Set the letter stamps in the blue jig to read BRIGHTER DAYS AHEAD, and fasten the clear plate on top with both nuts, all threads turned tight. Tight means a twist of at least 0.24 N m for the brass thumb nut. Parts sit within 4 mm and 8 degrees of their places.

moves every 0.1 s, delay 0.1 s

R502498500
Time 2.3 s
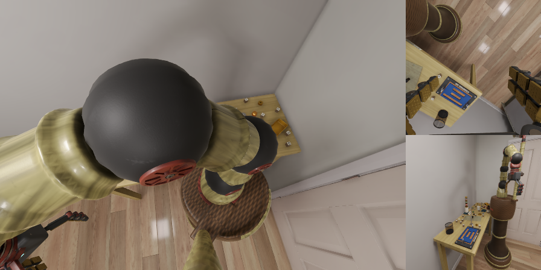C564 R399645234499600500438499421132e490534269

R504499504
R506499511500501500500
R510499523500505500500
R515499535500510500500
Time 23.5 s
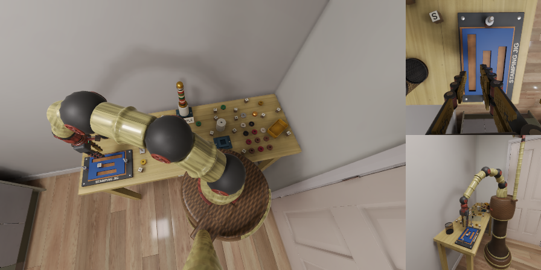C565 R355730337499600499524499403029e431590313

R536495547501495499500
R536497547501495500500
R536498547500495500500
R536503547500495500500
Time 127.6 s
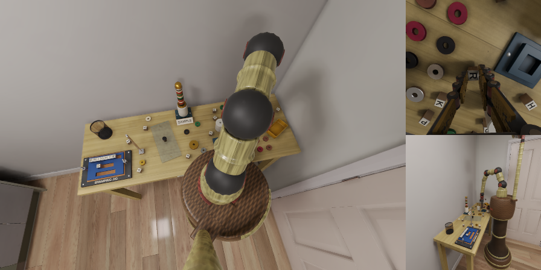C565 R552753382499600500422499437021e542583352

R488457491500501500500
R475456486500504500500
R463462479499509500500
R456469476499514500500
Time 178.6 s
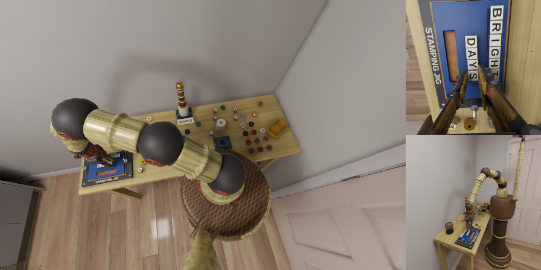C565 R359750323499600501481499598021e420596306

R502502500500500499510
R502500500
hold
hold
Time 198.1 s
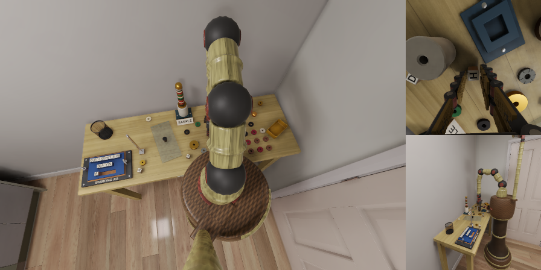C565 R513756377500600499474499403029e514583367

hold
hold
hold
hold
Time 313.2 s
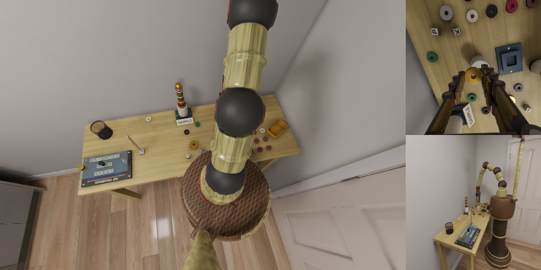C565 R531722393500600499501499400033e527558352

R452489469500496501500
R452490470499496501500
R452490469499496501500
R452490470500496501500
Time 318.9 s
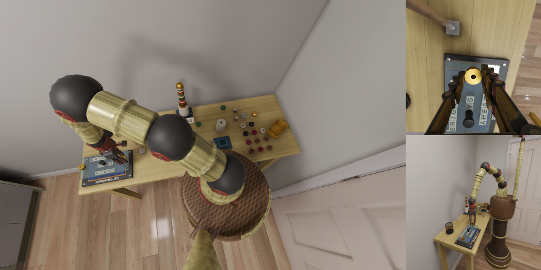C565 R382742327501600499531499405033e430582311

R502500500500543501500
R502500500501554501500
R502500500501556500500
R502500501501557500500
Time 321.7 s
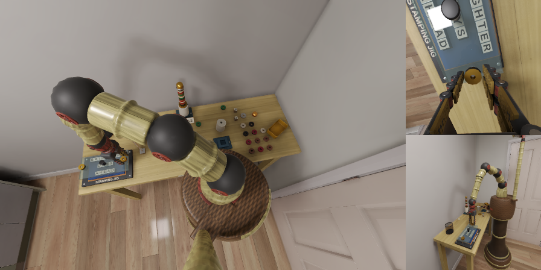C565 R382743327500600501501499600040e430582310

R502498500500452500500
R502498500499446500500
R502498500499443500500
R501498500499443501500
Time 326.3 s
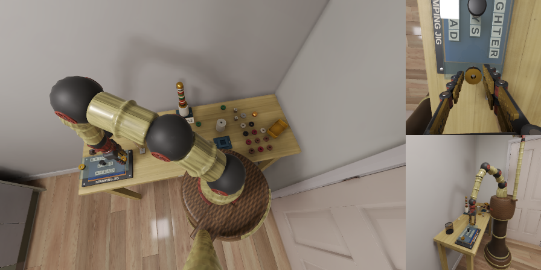C565 R382743327500600501454500589040e430582310

R502498500499443500500
R502498500499443500500
R502498501499443500500
R502498501500443501500
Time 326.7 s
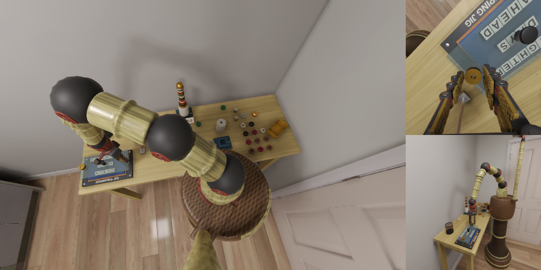C565 R382743327500600500407500537040e430582310

R502499500499443501500
R502499500499443500500
R501498500500443500500
R501498500500443500500
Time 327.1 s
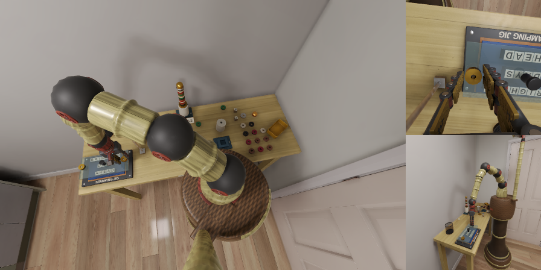C565 R382743327499600500414499449040e430582311

R502498500500443500500
R502499500499443500500
R502498500499443500489
R502498500499443500500
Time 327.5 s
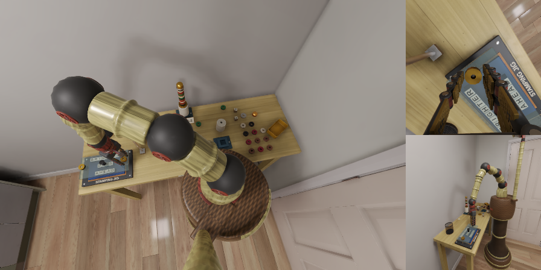C565 R382743327500600499478499402040e431582311

R501498500500450501500
R501499500500488501500
R502498500500529500500
R502498500500552500500
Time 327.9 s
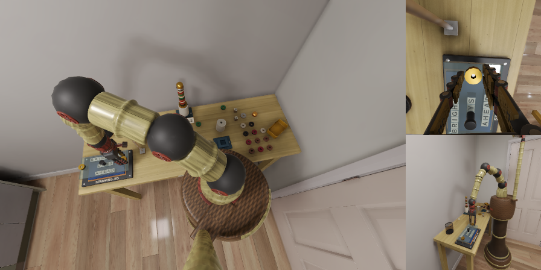C565 R382743327500600499525499403037e431582310

R503498500501557500500
R503498500501558500500
R502498499500557500500e494503502
R502498499500557500500
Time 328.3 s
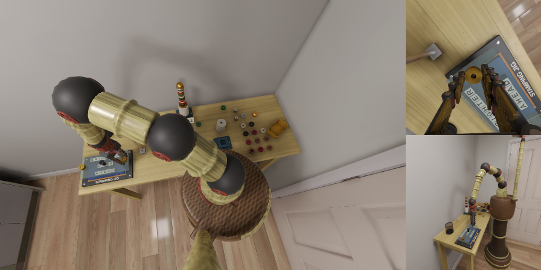C565 R382743327499600500451499413034e431582310

R502498499500557500500
R502498499500558500500
R501498499500557499500
R501498499500557499500
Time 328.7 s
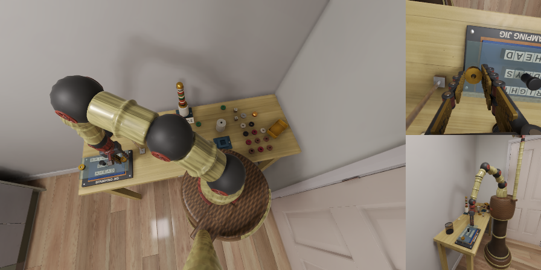C565 R382743327499600500403499476034e430582310

R501498499501557500500
R501498499501557500500
R501498499500557500500
R500498500500557500500
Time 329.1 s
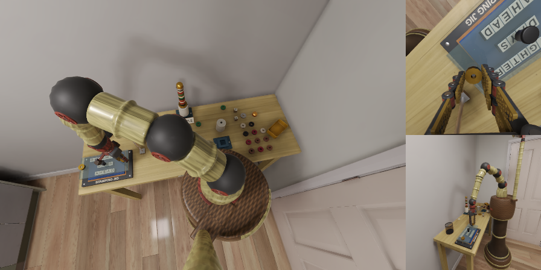C565 R382743327500600501421499562034e430582310

R500498500500558500510
R500498500500557501506
R500498500500553501500
R500498501500535500500
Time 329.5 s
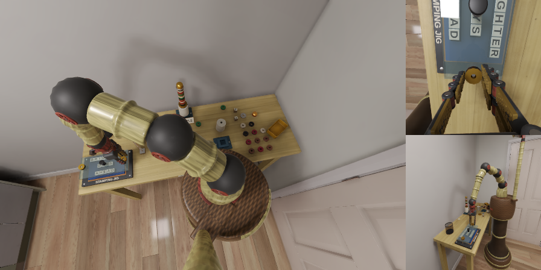C565 R382743327500600501490499600034e430582310

hold
hold
R502498500
hold
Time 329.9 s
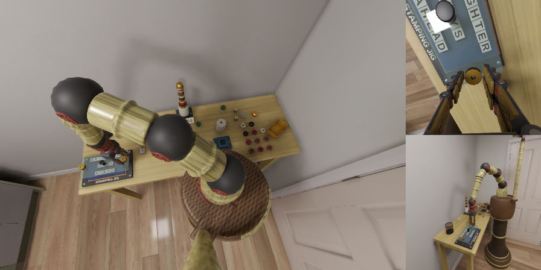C565 R382743327501600500512500599040e430582310

hold
hold
R502498500500478500500
R502499500500455501500
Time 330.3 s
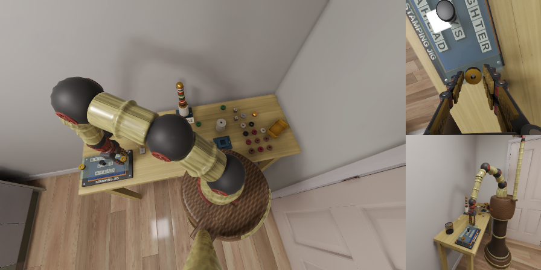C565 R382743327501600500509500600040e430582310

R502498500500444501500
R502498500500443500500
R501498500499443500500
R502499500499443500500
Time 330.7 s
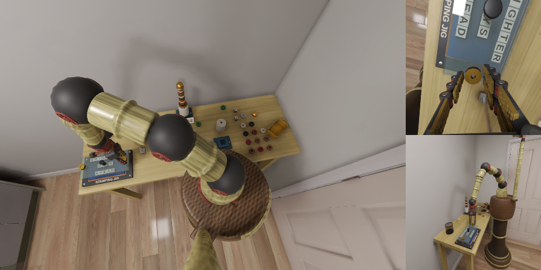C565 R382743327500600501444499583040e430582310

R502499500499443500500
R502498500500443500500
R501498500500443500500
R501498500499443500500
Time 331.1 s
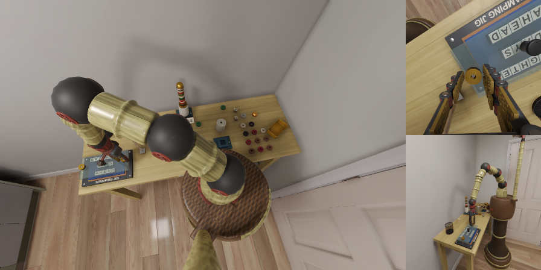C565 R382743327500600501400500507040e431582310

R502498500499443500500
R502498501499443501500e495503503
R502498500499443501500
R502499500500443500500
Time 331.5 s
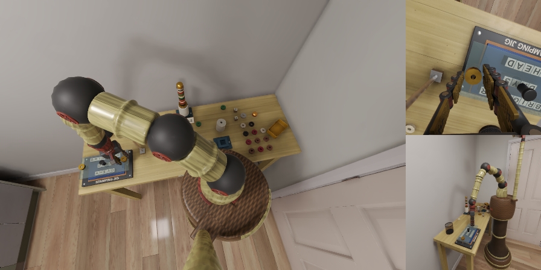C565 R382743327499600500420499440040e430582311

R501498500500443500500
R501498500500443500489
R501498500499443500500
R502498500499451500500
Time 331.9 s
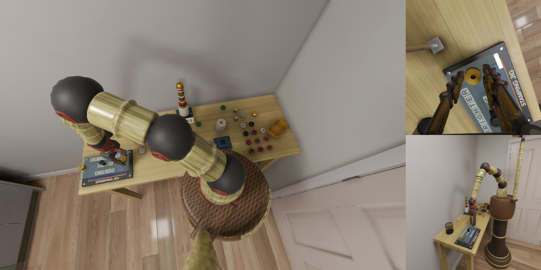C565 R382743327500600500498500400040e430582311

R502498501500488500500
R502498501501529500500
R502499500501552500500
R502498499500557501500
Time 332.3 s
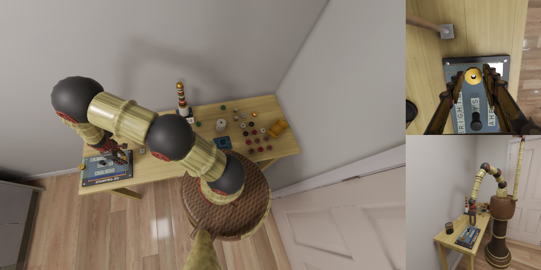C565 R382743327500600500509499400040e430582311

R502498500500557501500
R501498501500557500500
R501499500500557500500
R501499500501557500500
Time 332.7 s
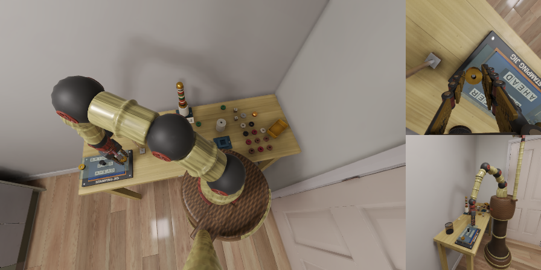C565 R382743327499600499427499432034e430582311

R501499500501557500500
R501499500500557500500
R501499500500557500500
R501499500501557500500
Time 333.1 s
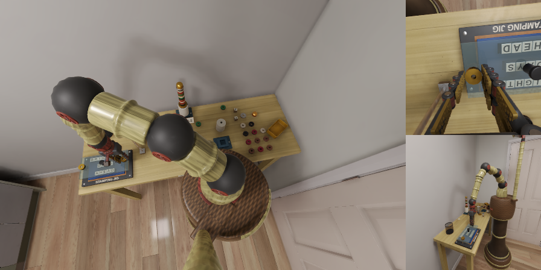C565 R382743327499600500400499506033e430582310

R501499500501557500500
R501499500500557500500
R501499501500557500500
R501499501501557500510e494503502
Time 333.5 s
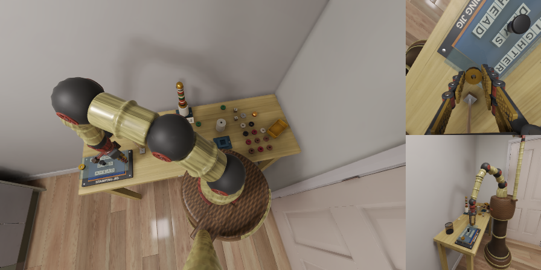C565 R381743327500600501436499577033e430582310

R502499501501557500506
R502499501500553500500
R502499501500535500500
R502498500
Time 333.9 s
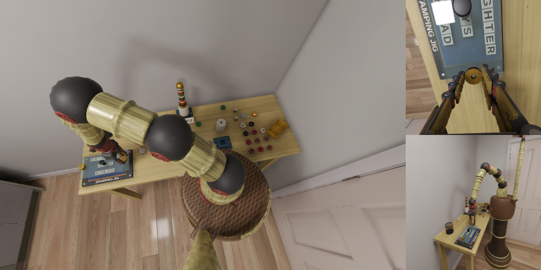C565 R382743327500600500506500600039e430582311

R502498499501502500500
hold
hold
hold
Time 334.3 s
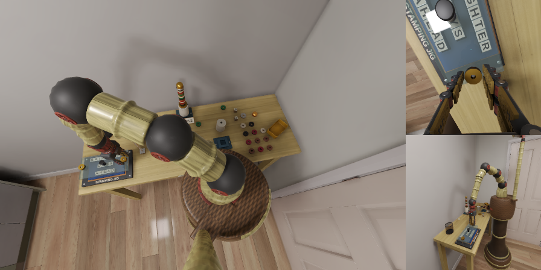C565 R382743327501600501512499599040e430582310

hold
R501497501500478500500
R501497501499455500500
R501497500499444500500
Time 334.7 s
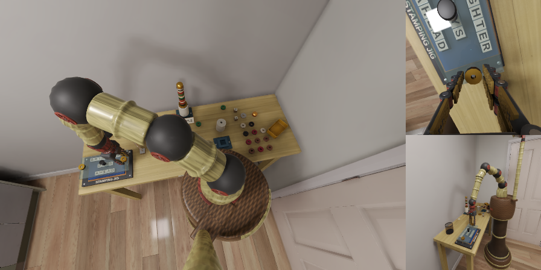C565 R382743327501600501501499600040e430582310

R501498500499443500500
R501498500499443501500
R502498500499443501500
R502498500500443500500
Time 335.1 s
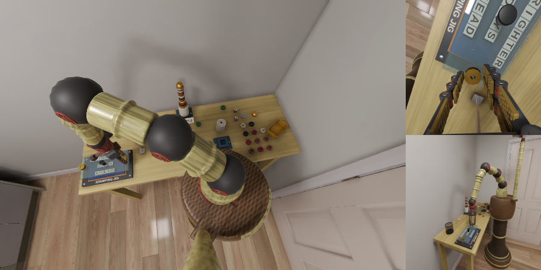C565 R381743327500600500422500563040e430582310

R502498500500443500500
R502499500499443500500
R502499500499443500500
R501498500499443500500
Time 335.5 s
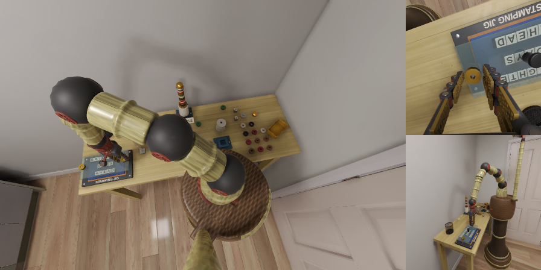C565 R382743327500600500401500487040e430582311

R501498500500443501500
R502498500500443501500
R503498500500443500500
R502498501499443500500
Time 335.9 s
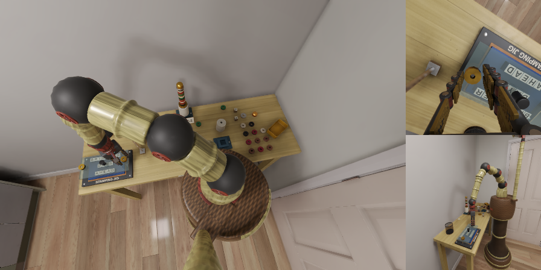C565 R382743327499600500441499419040e431582310

R501498501499443500489
R501499500499443500500
R501498500500450500500
R502498500500488500500
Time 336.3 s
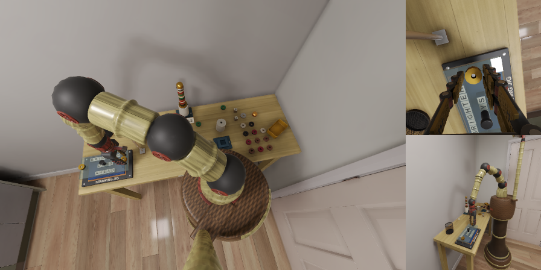C565 R381743327500600499508499400040e430582311

R502498500501529500500
R502499500501552500500
R502499500500557500500
R502499500500558500500e494503502
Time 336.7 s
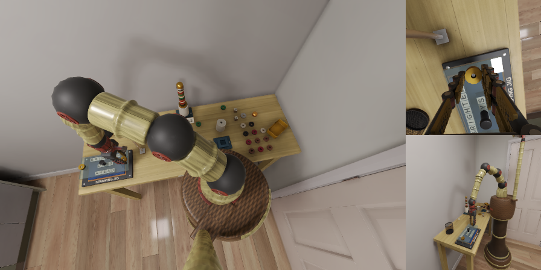C565 R381743327500600499479499402034e431582311

R502499499501557500500
R502499499501557500500
R502499499501557500500
R501499499501557500500
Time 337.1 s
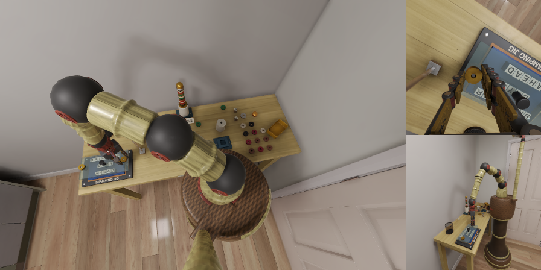C565 R381743327499600499415499448033e430582310

R501499499501557500500
R501499499500557500500
R501499499500557500500
R500499499500557500500
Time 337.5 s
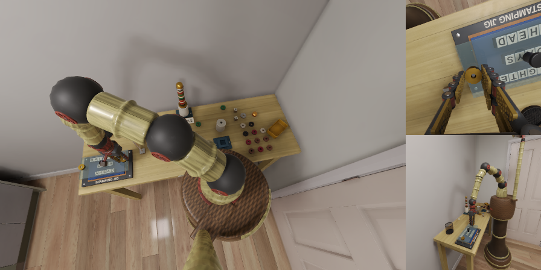C565 R381743327499600501403499526033e430582310

R500499499500557500500
R500499500500557500500
R500499500500557500510
R500499500500557500506
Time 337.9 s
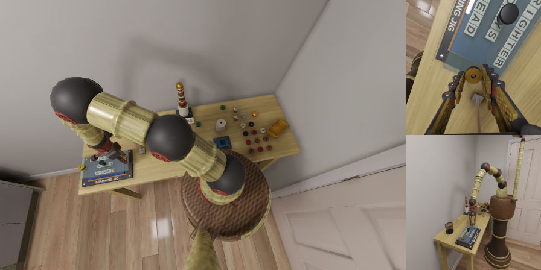C565 R381743327500600501444499583033e429582310

R500499500500554500500
R500499500500535500500
R501498500500514500500
hold
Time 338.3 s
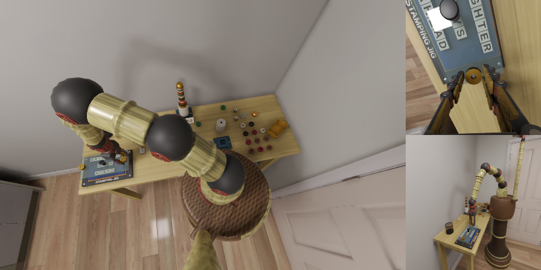C565 R381744327501600500510500600040e430583310

R502497501
hold
hold
hold
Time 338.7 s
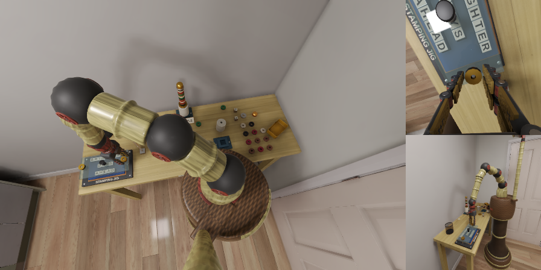C565 R382743327500600500512500599040e430582310

R501499500500477500500
R502499499500455500500
R502498499500444501500
R502498500499443501500
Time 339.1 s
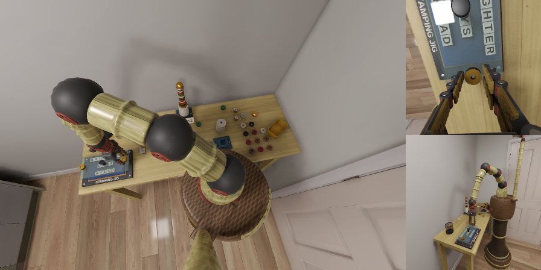C565 R382744327501600501482499598040e430583310

R502498501499443500500
R502499501500443500500
R501498500500443500500
R501498499499443500500
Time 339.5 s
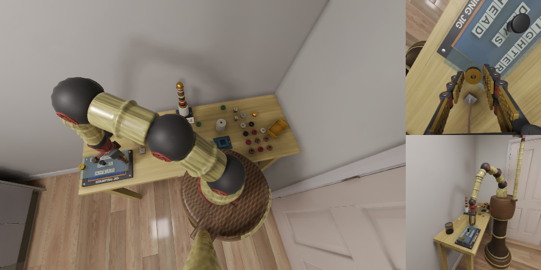C565 R382743327500600501416499555040e430582310

R502498500499443500500
R502499501499443500500e495503503
R502498500500443500500
R502498500500443500500
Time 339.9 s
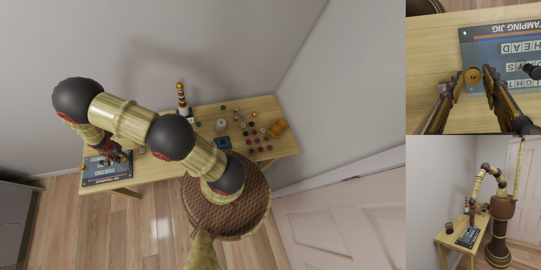C565 R382743327500600500403500477040e430582311

R501498500499443501500
R501498500499443500500
R501498500499443500500
R501498500500443500489
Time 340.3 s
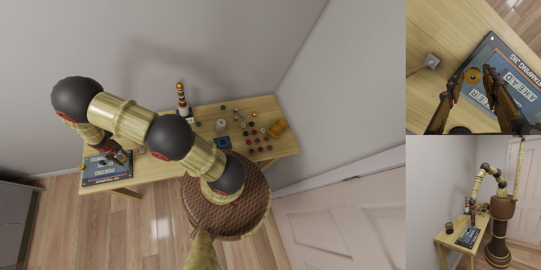C565 R382743327500600499450499413040e430582311

R502499500500443501500
R502498500500451501500
R503498500500488500500
R502498501500529500500
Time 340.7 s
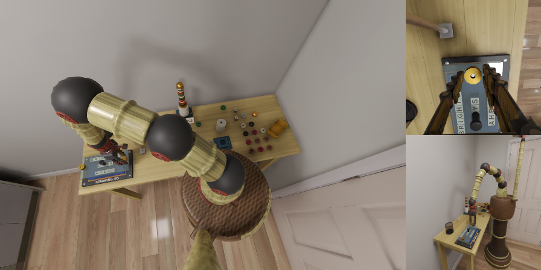C565 R382743327500600500529500404040e430582311

R501499500500552500500
R502499500500557500500
R502499500500557500500
R502499499500557500500
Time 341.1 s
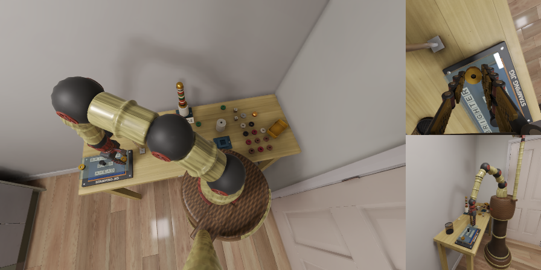C565 R381743327499600500460499408034e430582310

R502499499500557500500
R502499499500557500500
R502499499501557500500
R501499499501557499500
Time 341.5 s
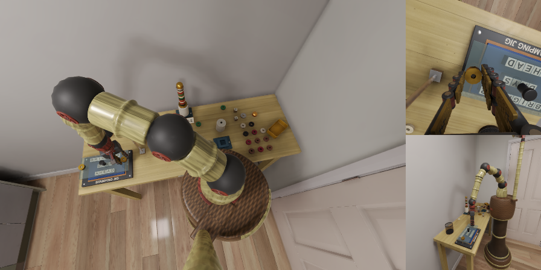C565 R381744327499600500406499466033e430582310

R501499499500557499500
R501499499500557500500
R501499499500557500500
R501499499500557500500
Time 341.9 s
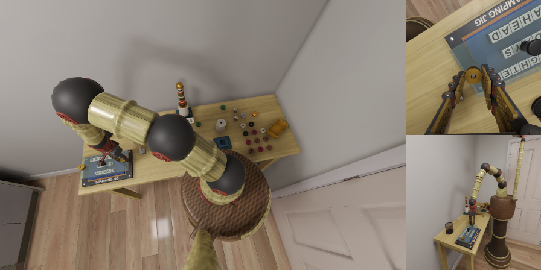C565 R381744327499600501411499545033e430582310

R501499499500557500500e493504502
R501499499500557500510
R500499500500557499506
R500499500500553500500
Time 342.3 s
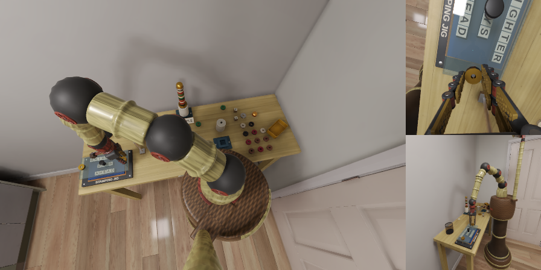C565 R382744327500600501471499596033e429582310

R501499500500535500500
hold
R501498500
hold
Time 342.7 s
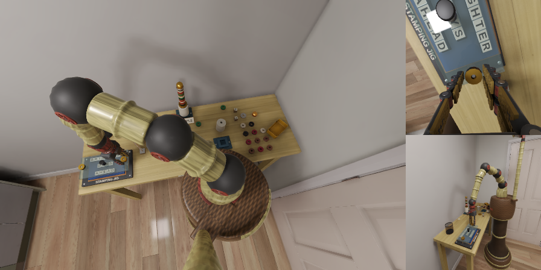C565 R382744327500600500512500599040e429582310

hold
hold
hold
hold
R501499501500478500500
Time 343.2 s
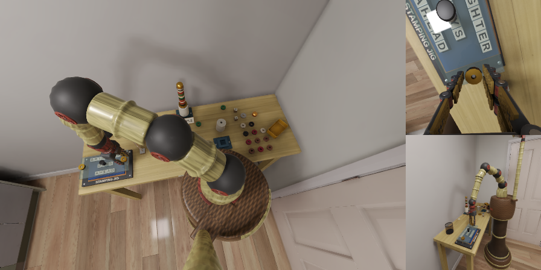C565 R382744327500600500511500599040e429582310

R502499501500455500500
R502498500500444500500
R502498500500443501500
R501498500499443501500
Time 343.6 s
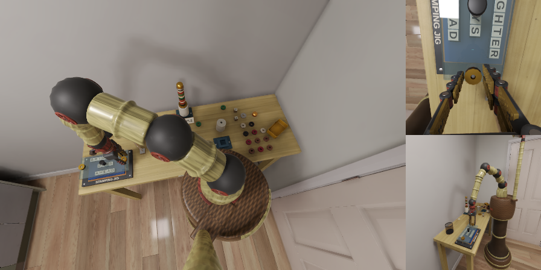C565 R382744327500600501453499588040e430582310

R502498500499443500500
R501498500500443500500
R502498500500443500500
R502498500499443500500
